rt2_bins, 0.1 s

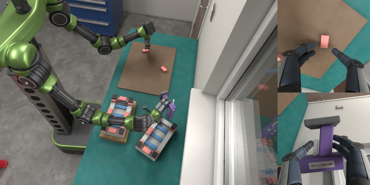R 739 -175 228, 64 77 0, 0 0 100, 47, tips 0 -35 145, 12 31 147, -12 27 147. L 597 437 89, 0 0 -100, -23 97 0, 43, tips 0 30 145, 12 -30 146, -12 -30 147. Base. Camera 608 -796 1302, -3 54 -84, 100 7 1

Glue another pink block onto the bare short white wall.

0 128 128 128 128 128 128 190 128 128 128 128 128 128 128 128 128 128 129 119 128 128 128 171 128 128 128 128 128 128 128 128 128 128 128 128
